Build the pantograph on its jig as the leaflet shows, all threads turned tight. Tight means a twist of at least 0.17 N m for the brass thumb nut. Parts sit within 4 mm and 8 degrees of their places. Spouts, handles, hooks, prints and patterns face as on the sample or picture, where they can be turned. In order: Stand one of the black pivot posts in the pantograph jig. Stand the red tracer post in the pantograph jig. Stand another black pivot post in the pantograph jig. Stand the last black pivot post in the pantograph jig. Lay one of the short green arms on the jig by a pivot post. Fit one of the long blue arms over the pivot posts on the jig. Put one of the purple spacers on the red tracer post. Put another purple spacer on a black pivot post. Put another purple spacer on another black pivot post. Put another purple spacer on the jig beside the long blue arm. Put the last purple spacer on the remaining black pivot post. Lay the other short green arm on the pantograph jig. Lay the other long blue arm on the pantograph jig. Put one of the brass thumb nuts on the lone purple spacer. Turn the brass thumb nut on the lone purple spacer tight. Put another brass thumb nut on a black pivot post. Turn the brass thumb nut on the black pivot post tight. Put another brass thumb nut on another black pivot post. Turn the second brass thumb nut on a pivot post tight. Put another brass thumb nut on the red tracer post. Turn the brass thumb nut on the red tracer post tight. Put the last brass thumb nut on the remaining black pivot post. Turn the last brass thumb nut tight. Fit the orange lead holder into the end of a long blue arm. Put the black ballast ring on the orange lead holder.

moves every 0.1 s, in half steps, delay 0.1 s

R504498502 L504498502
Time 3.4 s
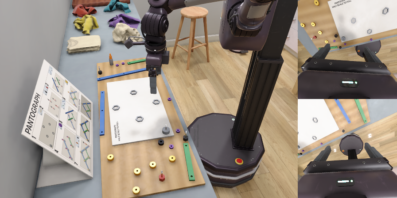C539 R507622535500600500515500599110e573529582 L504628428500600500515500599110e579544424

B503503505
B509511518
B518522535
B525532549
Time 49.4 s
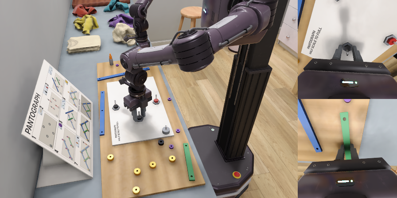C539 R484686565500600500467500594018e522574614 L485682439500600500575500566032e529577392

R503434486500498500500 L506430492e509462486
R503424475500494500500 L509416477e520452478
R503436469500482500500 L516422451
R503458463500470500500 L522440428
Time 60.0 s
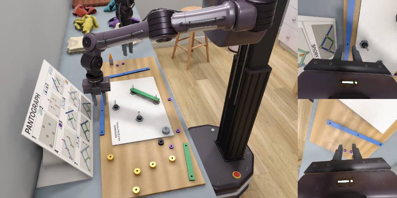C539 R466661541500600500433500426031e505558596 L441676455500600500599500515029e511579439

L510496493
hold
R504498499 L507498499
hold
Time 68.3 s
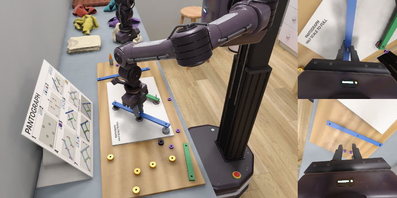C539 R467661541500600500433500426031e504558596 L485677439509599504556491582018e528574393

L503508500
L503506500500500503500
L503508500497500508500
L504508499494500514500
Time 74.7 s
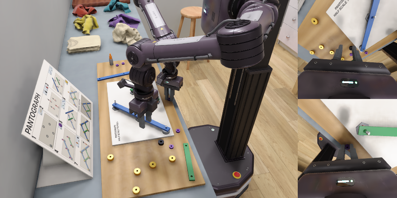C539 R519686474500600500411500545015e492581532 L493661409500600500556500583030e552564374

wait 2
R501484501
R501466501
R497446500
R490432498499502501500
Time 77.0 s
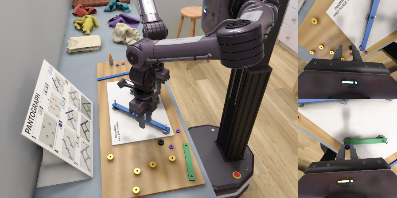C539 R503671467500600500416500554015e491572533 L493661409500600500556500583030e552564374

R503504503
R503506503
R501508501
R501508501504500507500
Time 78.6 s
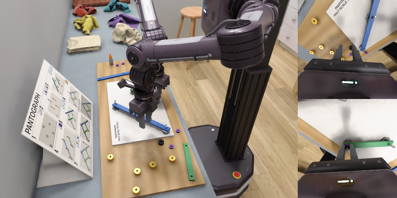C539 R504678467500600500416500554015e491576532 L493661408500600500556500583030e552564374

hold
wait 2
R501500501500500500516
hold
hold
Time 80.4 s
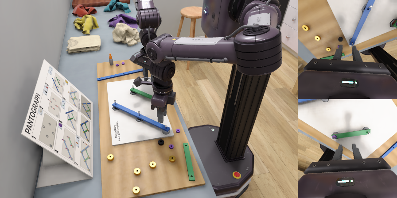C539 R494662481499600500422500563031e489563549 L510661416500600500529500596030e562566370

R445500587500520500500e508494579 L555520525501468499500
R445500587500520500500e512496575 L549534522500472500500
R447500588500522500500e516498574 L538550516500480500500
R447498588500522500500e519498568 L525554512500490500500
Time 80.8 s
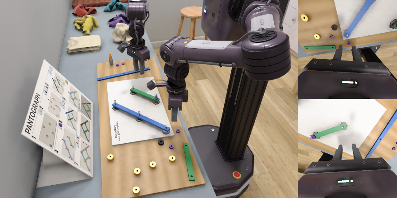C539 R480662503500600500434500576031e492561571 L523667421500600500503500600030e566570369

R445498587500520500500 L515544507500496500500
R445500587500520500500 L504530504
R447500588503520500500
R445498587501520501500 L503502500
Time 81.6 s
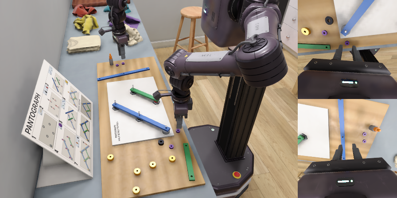C539 R457662539500600500459500591031e500563591 L525676422500600500500500600030e564573369

R461546563500516500500
R473556544500510500500
R487550521e489520486
R499532507500502503500
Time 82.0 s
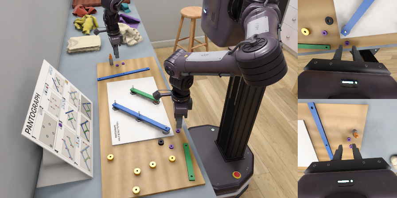C539 R448671553501600500470500595031e501568592 L525676423500600500500500600030e564573369

R503514500
hold
hold
hold
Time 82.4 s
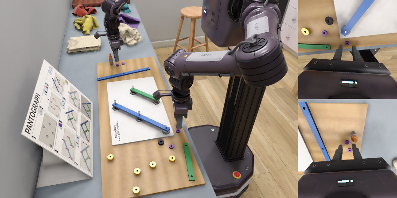C539 R447676554500600500471500596031e500569592 L525676422500600500500500600030e564573369

hold
hold
R503498497
hold
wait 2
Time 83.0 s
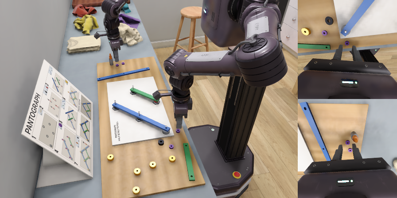C539 R447676553499600500471500596031e500569592 L525676422500600500500500600030e564573369

L501510501
L500522500
L500534500
L503538500
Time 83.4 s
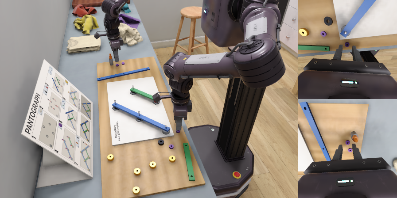C539 R447676553499600500471500596031e500569592 L525679422500600500500500600030e563574369

L503532500
L501522501500500500500
L501512501
hold
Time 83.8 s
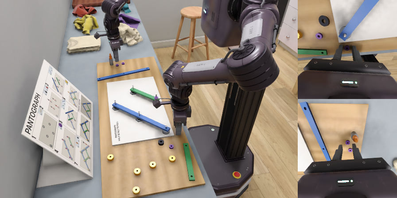C539 R447676553499600500471500596031e500569592 L525686423500600500500500600030e561577370

L503498500
L503498500500500500470e493494501
hold
hold
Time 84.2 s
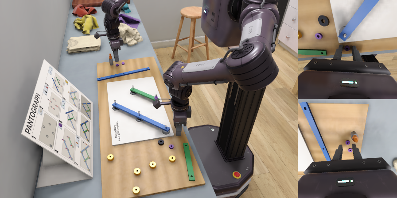C539 R447676553499600500471500596031e500569592 L525686423500600500500500600030e560576371

hold
hold
hold
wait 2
L503482500
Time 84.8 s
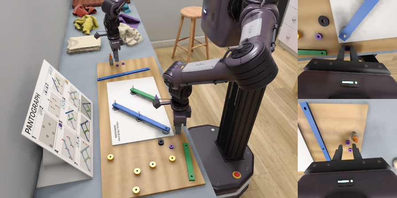C539 R447676553499600500471500596031e500569592 L525686423500600500500500600015e560576371

L500462500
L490438504
L479424510500502500500
L457430519500514500500
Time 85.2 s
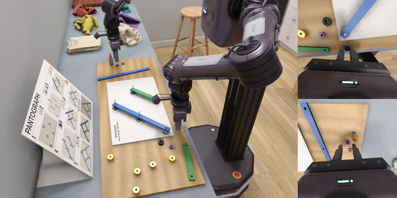C539 R447676553499600500471500596031e500569592 L524678423500600500500500600015e562573370

R501498501 L437444528500524500500e436472526
L422466534499528499500e418476539
L415486539500530500500e415486547
L415496539500530500500e420494550
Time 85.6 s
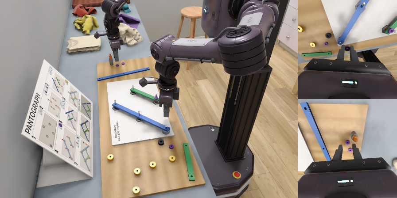C539 R447676553499600500471500596031e500569592 L511666428500600500515500599015e551568374

R501494499500500500500 L413498537500530503500e426494553
L420508536500528503500
L429514530501526501500
L455520519500516500500
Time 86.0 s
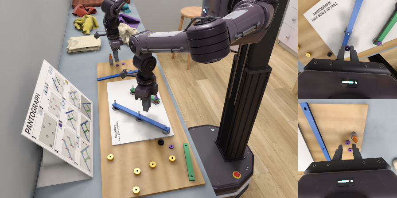C539 R447676553500600500471500596031e500569592 L490667438500600500540500592015e532567388

R503498500 L480522508
L496514501
L501504499501500501500
hold
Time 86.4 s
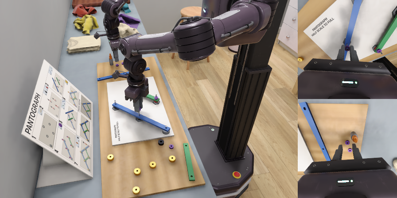C539 R447676553500600500471500596031e500569592 L485671440500600500544500590015e530569391

hold
hold
hold
L503500497
hold
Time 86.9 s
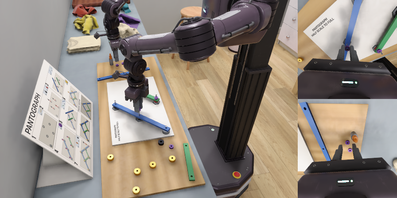C539 R447676553500600500471500596031e500569592 L485671439500600500544500590015e530569391

hold
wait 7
L501502499
L501506499
L503508500
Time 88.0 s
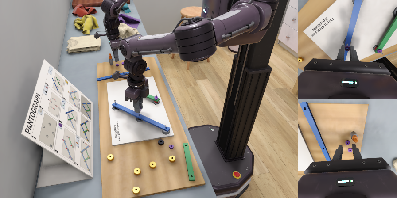C539 R447676553500600500471500596031e500569592 L485671439500600500544500590015e530569390

L503508500496500501500
L503508500487500507500
L504506501482502510500
L504506501484502507500
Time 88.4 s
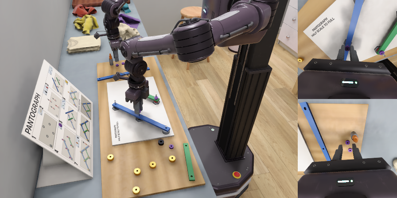C539 R447676553500600500471500596031e500569592 L485673439498600496544505590015e529570392

L501508501493500504500
L501510499504498499500
L503508497517500492500
L501506496521500490500
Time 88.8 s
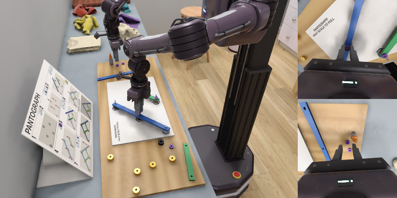C539 R447676554500600500471500596031e500569592 L485675440495599490544511589015e527571394

L500506497
L501508499504500499500e497502503
L503510500e493500507
L503508500
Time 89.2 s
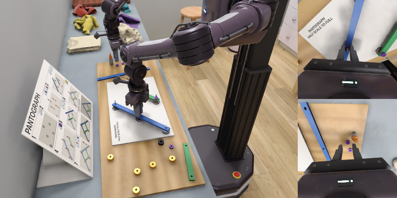C539 R447676553500600500471500596031e500569592 L485677439500600500544500590015e529572392

L503504500
hold
hold
hold
R503510500
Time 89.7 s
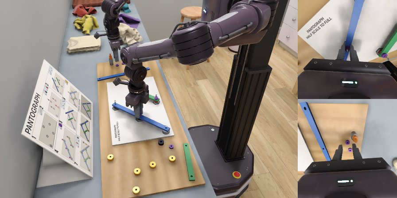C539 R447676553500600500471500596031e500569592 L485678439500600500544500590015e529572392

R503522500
R503532500
R503538500
R503532500
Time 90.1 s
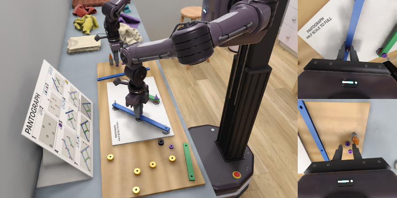C539 R447680553500600500471500596031e500572591 L485678439500600500544500590015e529572392

R501522499
R501510499
hold
hold
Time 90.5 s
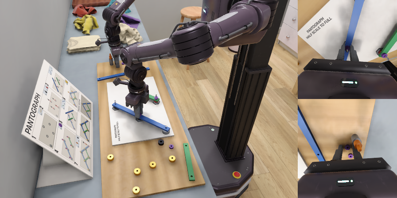C539 R447686553500600500471500596031e499575589 L485678439500600500544500590015e529572392

R503498500500500500469 L501500499500500500515
hold
hold
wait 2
L503500500
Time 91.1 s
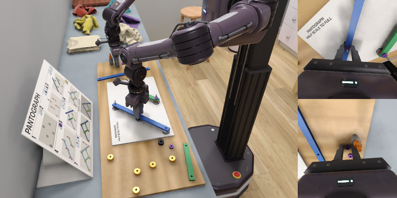C539 R447686553500600500471500596018e499575589 L485679439500600500544500590031e529572392

hold
hold
hold
R501478499 L503478497
R501456496 L506458494
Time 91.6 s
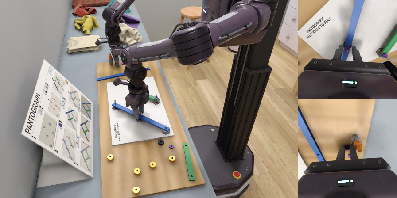C539 R447686553500600500471500596015e499575589 L485679439500600500544500590030e529572392

R504432484500498500500e500466503 L519440479
R507418468500496500500e497460491 L537434461500502500500
R511426442501490499500e488468476 L553450440
R512448418501482499500e478476457 L566474424500502500500
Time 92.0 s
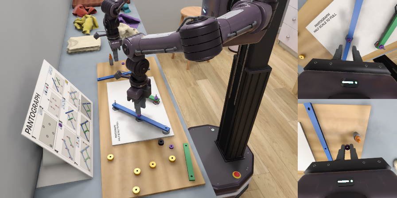C539 R448671548500600499469500595015e499566590 L490665433500600500545500589030e539565383

R511472403500478500500 L570492417500502500500
R511488394500476500500 L569498419500504500500
R513498395500478500500 L570504423
R513500398500478500500 L567512426500502500500e587506468
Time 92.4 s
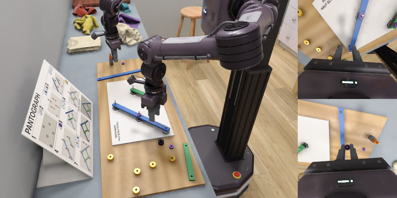C539 R450665530500600500455500589015e495565580 L503664417500600500547500588030e555565373

R512500398500478500500 L560532436e570510480
R514500397499478501500 L546548450500502500500e551522486
R512500398499478501500 L529550469e520526495
R510498398500478500500 L511538489e499518499
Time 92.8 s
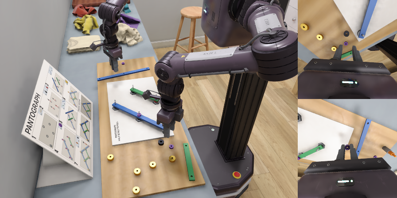C539 R452666506500600500440500580015e490566563 L516670403500600501548500588030e572569367

R511498400500478500500 L501520499e492510500
R512498401499478501500 Le494504500
R514498400499478501500
R514500400499478501500
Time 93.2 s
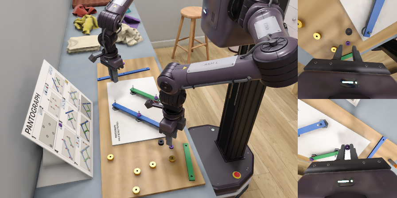C539 R455666480500600500426500567015e490568537 L517676401500600500548500588030e573571367

R512506404499478501500 L503498503
R509512415500480500500
R506520444500488500500
R505524473
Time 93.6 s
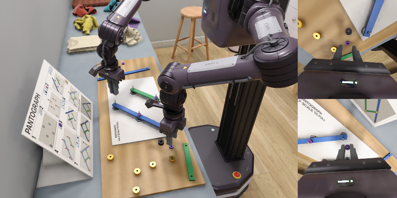C539 R457667461500600501417500556015e496571520 L517676401500600500548500588030e573571367

R503514494
R503502503499500501500
hold
hold
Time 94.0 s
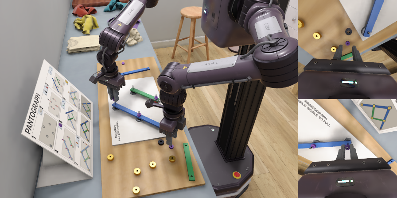C539 R457671457500600500416500554015e499575515 L517676401500600500548500588030e573571367

hold
hold
R503500506
R504500510 L501498504
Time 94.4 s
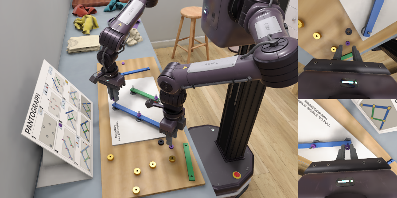C539 R457671457500600500416500554015e498575515 L517676401500600500548500588030e573571367

hold
L501498504
hold
hold
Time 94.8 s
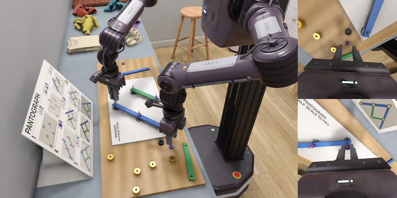C539 R457671458500600500416500555015e498575516 L517676402500600500548500588030e573571367

hold
hold
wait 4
R503502503
R503504503
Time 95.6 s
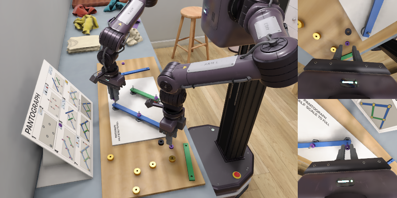C539 R457671458500600500416500555015e498575516 L517676402500600500548500588030e573571367

R503506503
R503508506501500501500e509502489
R504508504506500509500
R504504501510498518500
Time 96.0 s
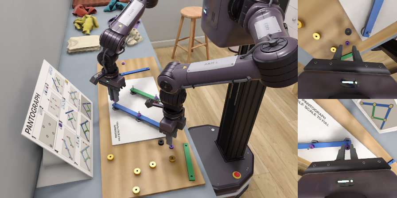C539 R457673458500600501416499555015e498575515 L517676402500600500548500588030e573571367

R504504501510498516500
R504506501506500509500
R504510504499502499500
R500508506490500487500e499526507
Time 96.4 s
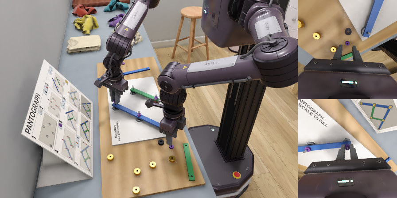C539 R458674458490599507416488553015e500575512 L517676401500600500548500588030e573571367

R500506506487500481500
R501508507490500487500
R503508503
R503508503
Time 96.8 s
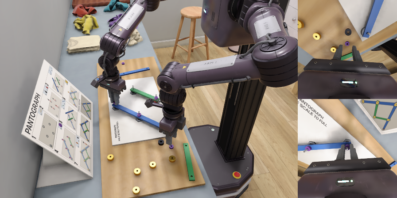C539 R457677458500600500416500554015e499579514 L517676402500600500548500588030e572571367

R506508503
R504506504
hold
hold
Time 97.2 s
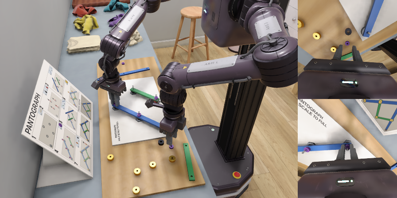C539 R457678458500600500416500554015e500580514 L517676401500600500548500588030e572571367

hold
L501510501
L501522501
L501532501
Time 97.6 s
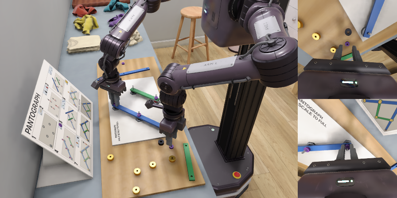C539 R457678458500600499416500554015e500580514 L517679402500600500548500588030e571572367

L500536503
L501532504
L503522503
L501510501
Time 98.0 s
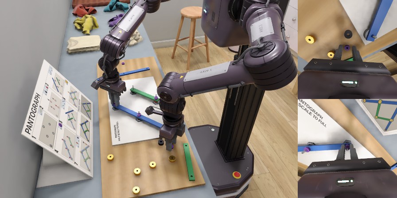C539 R457678458500600500416500554015e500580514 L517685402500600500548500588030e569573368

hold
hold
R504500504500500500516 L500496503500500500469
hold
L501498501
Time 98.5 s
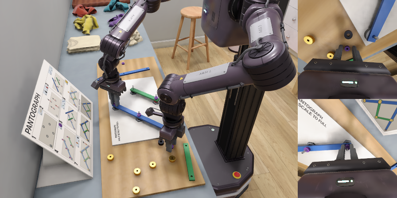C539 R457678458500600500416500554015e500580514 L517686402500600500548500588030e568574368

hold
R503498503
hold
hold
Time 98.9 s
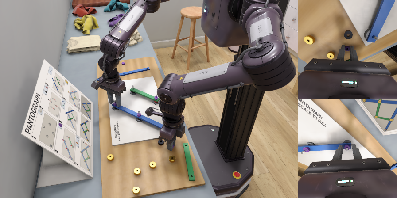C539 R457679458500600500416500554031e500580514 L517686402500600500548500588015e568574368

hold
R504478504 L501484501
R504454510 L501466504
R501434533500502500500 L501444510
